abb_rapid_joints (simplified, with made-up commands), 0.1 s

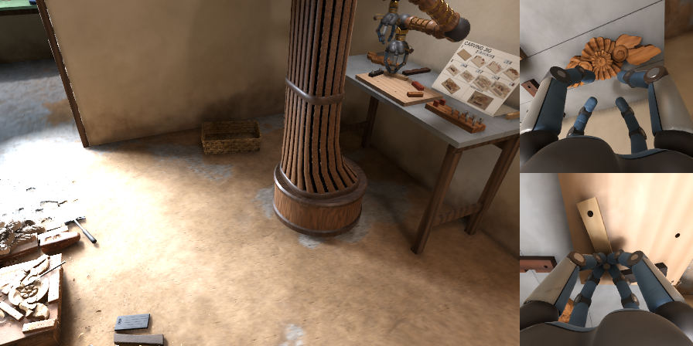R joints 14 58 -99 98 56 -86 -48, 509 122 63, 0 0 -100, -72 70 0, 11, tips 0 -14 179, 15 0 179, 0 16 179, -16 0 178. L joints 64 65 -91 91 65 -89 -37, 686 435 142, 0 0 -100, -44 90 0, 62, tips 0 41 179, 41 0 179, 0 -41 179, -41 0 178. Torso joints 463. Base. Camera -1059 -1568 808, 31 75 -58, 93 -37 1
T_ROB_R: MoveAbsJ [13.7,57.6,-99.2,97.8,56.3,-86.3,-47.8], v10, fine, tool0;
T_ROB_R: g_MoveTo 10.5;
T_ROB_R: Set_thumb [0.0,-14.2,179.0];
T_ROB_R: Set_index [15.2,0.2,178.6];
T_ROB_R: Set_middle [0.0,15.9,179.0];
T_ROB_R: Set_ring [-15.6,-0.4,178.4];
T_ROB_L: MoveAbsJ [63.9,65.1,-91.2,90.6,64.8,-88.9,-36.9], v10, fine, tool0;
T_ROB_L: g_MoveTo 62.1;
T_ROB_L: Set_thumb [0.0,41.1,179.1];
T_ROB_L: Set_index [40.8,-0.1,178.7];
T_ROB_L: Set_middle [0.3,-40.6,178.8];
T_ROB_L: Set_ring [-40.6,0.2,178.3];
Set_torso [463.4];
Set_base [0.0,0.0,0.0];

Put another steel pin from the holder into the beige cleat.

T_ROB_R: MoveAbsJ [13.7,57.5,-99.3,97.8,56.2,-86.2,-47.8], v10, fine, tool0;
T_ROB_R: g_MoveTo 0.0;
T_ROB_R: Set_thumb [0.0,-11.2,177.0];
T_ROB_R: Set_index [11.2,0.2,176.6];
T_ROB_R: Set_middle [0.0,10.9,177.0];
T_ROB_R: Set_ring [-11.6,-0.4,176.4];
T_ROB_L: g_MoveTo 62.2;
T_ROB_L: Set_thumb [0.0,41.2,179.1];
T_ROB_L: Set_index [40.9,-0.1,178.6];
T_ROB_L: Set_middle [0.9,-41.0,178.8];
T_ROB_L: Set_ring [-40.3,0.3,178.2];
